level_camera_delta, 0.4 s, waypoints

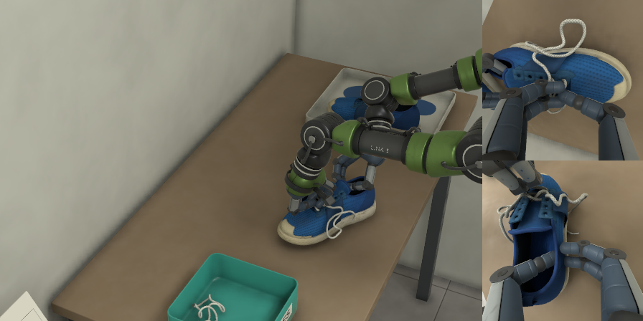R 224 1159 1478, -57 75 -34, -50 1 87, 1, tips 0 -11 128, 12 5 130, -12 8 131. L 151 1138 1393, 22 90 38, -80 39 -46, 0, tips 0 3 128, 12 -6 131, -12 -3 129. Base. Camera 1213, -1 59 81, 100 1 0

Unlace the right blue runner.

R502506500500501501499t500515490i500490494m500486491 L502498492511494507500t500486488i500514491m500511493 B500500499
